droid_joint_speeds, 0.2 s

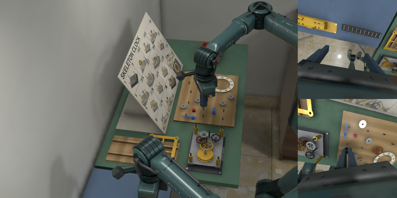R joints 91 48 -96 107 -90 85 -145, 441 -197 84, 0 0 -100, 42 -91 0, 7. L joints 97 51 -88 85 94 -97 34, 515 307 173, 0 0 -100, 0 -100 0, 110. Torso joints 340. Base. Camera 323 913 1139, 21 -70 -68, -97 -22 -7

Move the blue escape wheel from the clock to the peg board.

[-0.03, -0.01, -0.02, -0.03, -0.01, -0.01, -0.02, 1.00, 0.00, 0.00, 0.00, 0.00, 0.00, 0.00, 0.00, 0.00, 0.000, 0.000, 0.000, 0.00]
